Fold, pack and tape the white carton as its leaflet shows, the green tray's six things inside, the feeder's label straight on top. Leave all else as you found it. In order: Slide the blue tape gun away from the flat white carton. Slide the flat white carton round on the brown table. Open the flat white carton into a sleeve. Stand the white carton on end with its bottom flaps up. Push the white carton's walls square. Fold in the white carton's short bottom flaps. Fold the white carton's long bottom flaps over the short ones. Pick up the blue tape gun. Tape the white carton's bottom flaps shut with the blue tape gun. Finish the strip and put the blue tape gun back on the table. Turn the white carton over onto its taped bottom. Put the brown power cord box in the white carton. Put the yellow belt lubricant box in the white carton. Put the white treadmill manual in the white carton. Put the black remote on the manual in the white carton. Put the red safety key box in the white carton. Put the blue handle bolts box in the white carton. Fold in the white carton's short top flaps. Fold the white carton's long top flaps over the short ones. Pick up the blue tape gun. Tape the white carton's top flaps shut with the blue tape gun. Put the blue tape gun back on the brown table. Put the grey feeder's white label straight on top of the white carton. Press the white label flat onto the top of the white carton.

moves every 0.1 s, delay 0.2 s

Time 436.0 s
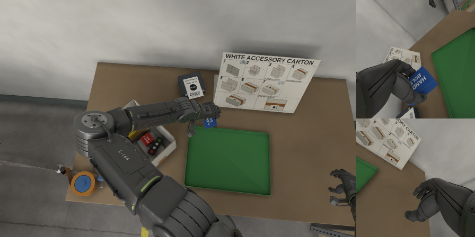C571 R643708260502600503539496592041t513512605i518567605m503566605r490566603l477568592e621675163 L531708323507599510404510475042t513490604i518435605m504435606r489436602l477433592e447632284

L436496510496487503500t501472494i499514498m500509498e487540441
L416498502496486504500t501475495i500512498r500503499e486536431
L400499492496486504500t501478496i500511498m500508498r500503500e487530424
L390499480496486504500t501480497i500510498m500507498r500502500e490523420
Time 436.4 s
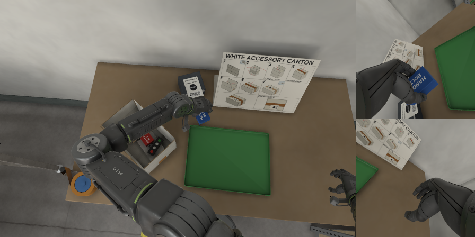C571 R643708260502600503539496592041t513512605i518567605m503566605r490566603l477568592e622675163 L521706328504600506407506464042t513490605i517434605m504435606r489436602l477433592e444645271

L389498470496486504500e495516422
L396497462496487504500t501475495i500512498m500508498r500503500e498509429
L411495460496490503500t502468492i500516497m500510498r501504499e501504440
L432495465497492503500t502463489i500519496m500512497r501505499e502501455
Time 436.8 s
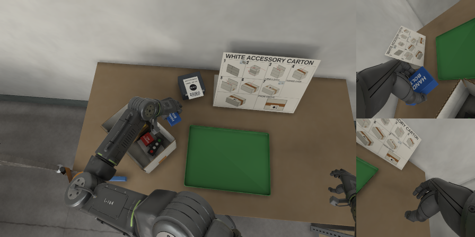C571 R643708260502600503539496592041t513512605i518567605m503566605r490566603l477568592e622675164 L489706325500600502413501451043t513490605i517434605m503435606r489435602l477433592e440653246

L456495475t503461487i500520495l500501500e502500472
L477497486t502462488
L490499493499499501500t502464490i500519496m501512497
L497499497t501467491i499517496m501511497
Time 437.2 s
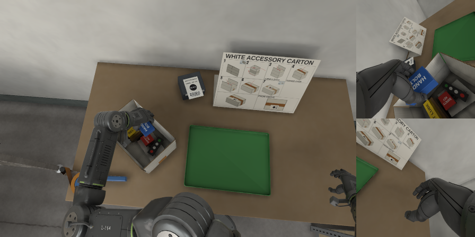C571 R643708260502600503539496592041t513512605i518567605m503566605r490566603l477568592e622674164 L465705314498600499418498442042t513489605i518434605m503435606r490436602l477433592e440654230

Lt500472493i499515497m501510497r500504500
Lt500477495i499512498m500508498r500503500
Lt499480497i500510499m500507499r500502500l500499500
L500501499500500501500t499482497i500509499r500503499
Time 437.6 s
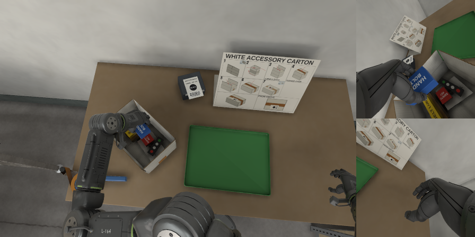C571 R643708260502600503539496592041t513512605i518567605m503566605r490566603l477568592e622675164 L462705312497600498419497442042t513490605i517434605m504435606r490436602l477434592e440654228

L500506499499500502500t499480497i500510499
L501515499497500504500t500477496i500511498m500508498
L501528499495500506500t501470493i500515497m500509497
L501540500494500508500t502464490i500518496m500511497r500504499
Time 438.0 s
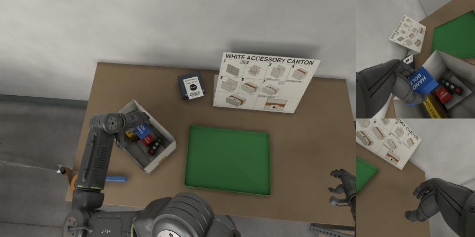C571 R643708260502600503539496592041t513512605i518567605m503566605r490566603l477568592e622675164 L462705312496600498419496442043t513490605i517434605m503435606r489436602l477433592e440654229

L501551500495500508500t502463489
L501557499496500507500i500518496
L501561498t502466490m501511497
L500561498t501468491i500517496
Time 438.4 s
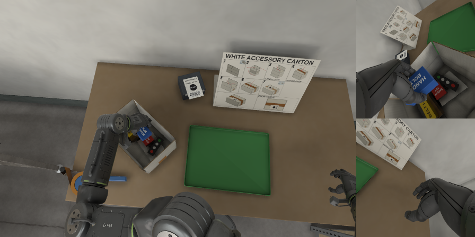C571 R643708260502600503539496592041t513512605i518567605m503566605r490566603l477568592e622675164 L462717312490599492420487442042t513490605i517435605m503435606r489436602l477433592e442656232

L500556498t501471493i500515497m501510497r501503500
L500548498t500474495i500513498m500509498
L500538498t500477496i500512498m500508498
L501528498t500479496i500511498r500503500
